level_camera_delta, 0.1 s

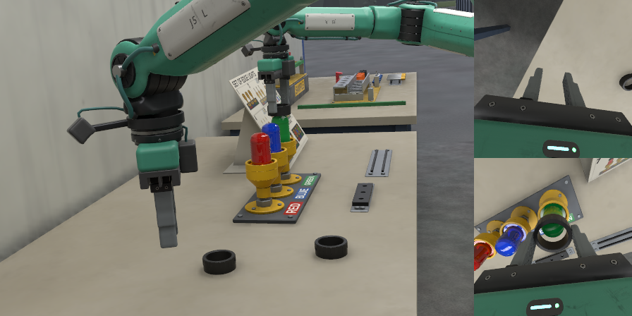R 87 235 1527, 0 100 0, 53 0 85, 58. L -109 260 729, 0 100 -1, -9 1 100, 34. Base. Camera 442, -2 23 97, 100 8 0

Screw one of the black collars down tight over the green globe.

R500504499500500500497 L500500500 B500500500
